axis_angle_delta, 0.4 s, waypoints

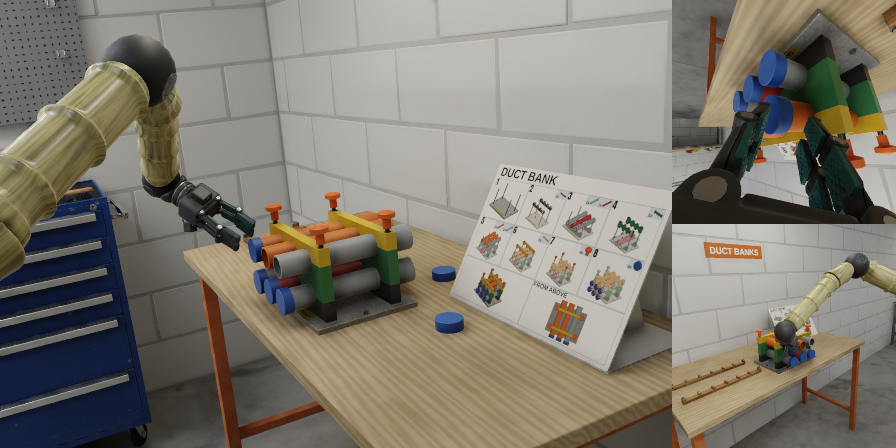R 848 -100 164, 6 -84 -54, 92 -16 35, 42. Base. Camera -253 -975 526, 84 48 -25, 47 -88 -10

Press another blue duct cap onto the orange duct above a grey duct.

position: 0.1 -1.9 -1.4; rotation: -0.01 -0.74 -0.68 0.6
base: 0.0 0.0 0.1
